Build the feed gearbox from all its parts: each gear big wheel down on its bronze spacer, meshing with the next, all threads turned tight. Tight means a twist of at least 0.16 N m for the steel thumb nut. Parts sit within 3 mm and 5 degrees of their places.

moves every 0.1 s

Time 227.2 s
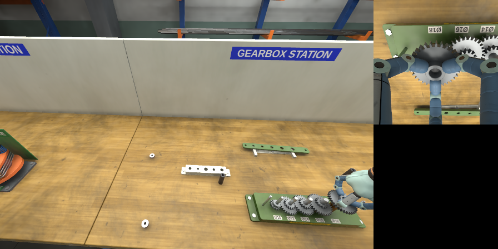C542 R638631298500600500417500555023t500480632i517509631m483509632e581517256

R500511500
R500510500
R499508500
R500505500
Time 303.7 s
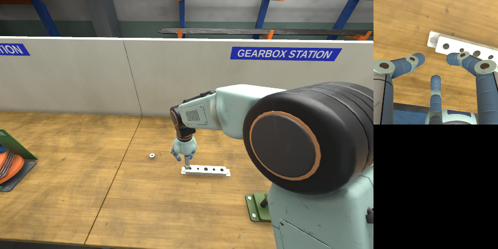C542 R498633341500600499596499472038t500473647i523513647m477513646e535526275

R462509520501482501500
R462509520500482501500
R462509520500482500500
R462508520501482500500
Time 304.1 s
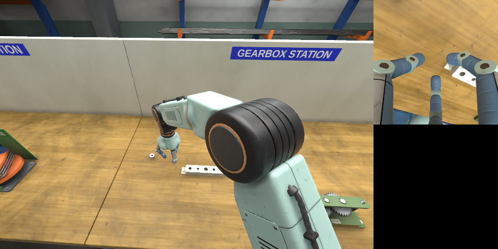C542 R481637350501600500600499499038t500473647i523513647m477513646e525536283

R463508519501482501500
R463509519500482501500
R463510520500482501500
R463512520500483501500
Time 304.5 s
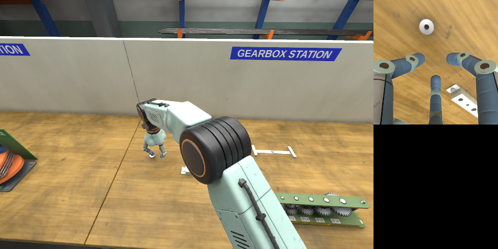C542 R465641358500600499597500526038t500473647i523513647m477513646e515551290

R466513518501485500500
R476512512501489500500
R487509507501494501500
R495505503500497501500
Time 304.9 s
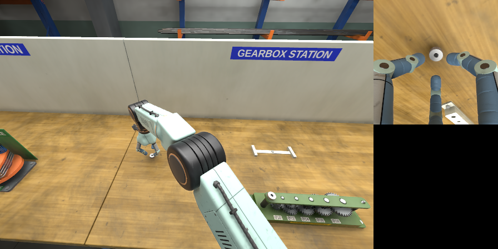C542 R456645362500600500592500539038t500473647i523513647m477513646e507565294

hold
hold
hold
hold
